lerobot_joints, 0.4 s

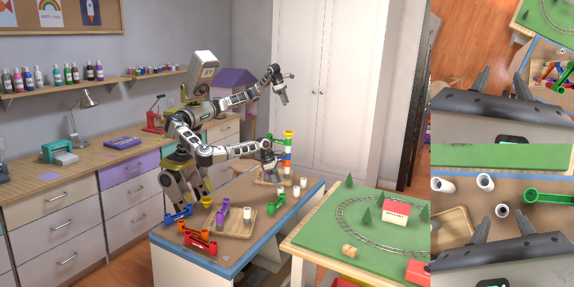R joints 69 30 -68 80 -124 80 39, 592 -154 82, 37 4 -93, 12 -99 0, 54. L joints 105 55 -63 91 -99 115 34, 481 338 382, 36 10 -93, 5 -99 -9, 50. Torso joints 384. Base. Camera 1008 -1625 780, -43 85 -31, 89 45 -2
{"right_j1.pos": 68.6, "right_j2.pos": 29.9, "right_j3.pos": -68.1, "right_j4.pos": 80.4, "right_j5.pos": -123.8, "right_j6.pos": 80.1, "right_j7.pos": 38.9, "right_grip.pos": 49, "left_j1.pos": 104.5, "left_j2.pos": 54.6, "left_j3.pos": -62.7, "left_j4.pos": 91.3, "left_j5.pos": -99.0, "left_j6.pos": 114.9, "left_j7.pos": 33.9, "left_grip.pos": 46, "t1.pos": 384.2, "forward.pos": 0.0, "left.pos": 0.0, "turn_left.pos": 0.0}

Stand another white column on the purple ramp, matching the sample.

{"right_j1.pos": 66.0, "right_j2.pos": 26.9, "right_j3.pos": -69.5, "right_j4.pos": 72.9, "right_j5.pos": -125.8, "right_j6.pos": 74.1, "right_j7.pos": 36.2, "right_grip.pos": 49, "left_j1.pos": 104.5, "left_j2.pos": 54.6, "left_j3.pos": -62.7, "left_j4.pos": 91.3, "left_j5.pos": -99.0, "left_j6.pos": 114.9, "left_j7.pos": 33.9, "left_grip.pos": 46, "t1.pos": 384.2, "forward.pos": 0.0, "left.pos": 0.0, "turn_left.pos": 0.0}
